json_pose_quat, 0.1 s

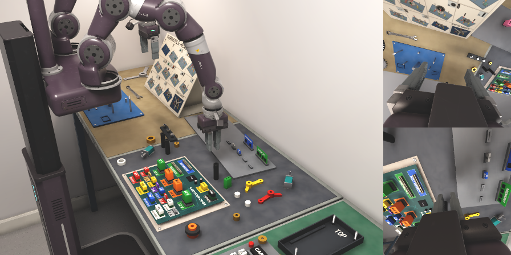R 373 -361 88, -1 0 -100, 99 -13 -1, 18. L 387 147 289, 0 0 -100, 0 -100 0, 94. Base. Camera -301 -1407 846, 43 76 -48, 86 -51 -3
{"right": {"position": [0.373, -0.361, 0.088], "rotation": [0.002, -0.753, -0.658, 0.004], "gripper": 0.018}, "left": {"position": [0.387, 0.147, 0.289], "rotation": [0.001, -1.000, 0.000, 0.000], "gripper": 0.094}, "base": [0.000, 0.000, 0.000]}

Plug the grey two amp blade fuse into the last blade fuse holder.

{"right": {"position": [0.438, -0.336, 0.087], "rotation": [0.000, -0.759, -0.651, -0.004]}, "left": {"position": [0.388, 0.147, 0.289], "rotation": [0.000, -1.000, 0.000, 0.001]}}
